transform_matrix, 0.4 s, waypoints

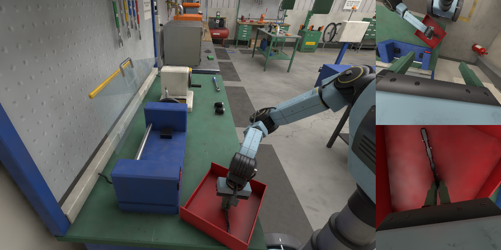R 383 -93 22, 12 2 -99, 99 1 12, 9. L 356 -18 671, 0 0 -100, 0 100 0, 110. Camera 519 354 673, 3 -83 -55, -100 -6 2
right matrix: -0.008 0.993 0.117 0.383 1.000 0.007 0.017 -0.093 0.016 0.117 -0.993 0.022; gripper: 0.009
left matrix: -1.000 0.000 0.001 0.356 0.000 1.000 -0.001 -0.018 -0.001 -0.001 -1.000 0.671; gripper: 0.110

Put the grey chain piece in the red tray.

right matrix: -0.008 0.993 0.117 0.383 1.000 0.006 0.017 -0.093 0.016 0.117 -0.993 0.023; gripper: 0.024
